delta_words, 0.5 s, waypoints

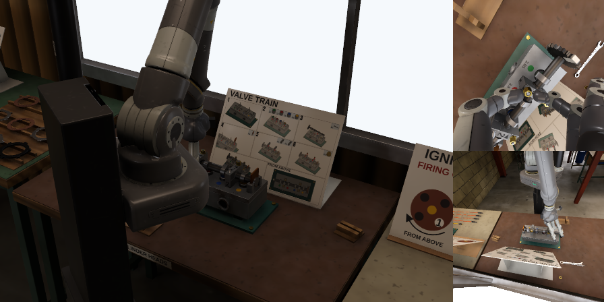R -98 920 1526, -1 98 17, -5 -17 98, 15, tips 0 -21 158, 30 119 162, 0 18 160, -30 119 162. Base. Camera 1078, 0 51 86, 100 0 0

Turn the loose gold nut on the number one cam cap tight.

R left 1 tipaway 0 close 9t500505500i500505496m500495500r500506496 B500500500
